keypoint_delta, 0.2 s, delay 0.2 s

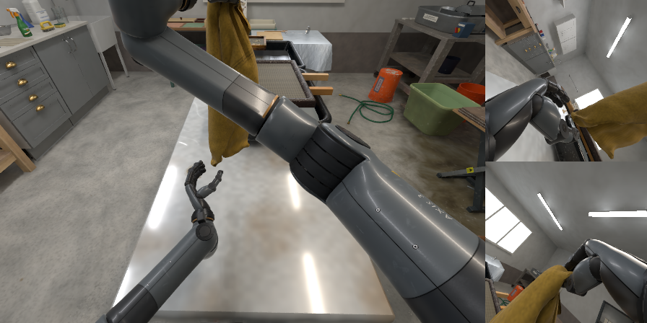R -16 40 547, 53 51 68, 32 -86 40, 0, tips 15 35 123, 24 50 125, 6 52 127, -13 48 121. L -105 490 502, 47 -29 83, 87 -1 -50, 57, tips 17 -10 124, 27 -83 124, 6 -83 125, -16 -84 121. Base. Head 0 42. Camera 1422, 0 67 74, 100 0 0

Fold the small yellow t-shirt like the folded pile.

R500500500501499499501499499t508539480i498476487m500484491r500500500 L515491527505500497497500502t500500500i501500500m500500500r500500500 B500500500
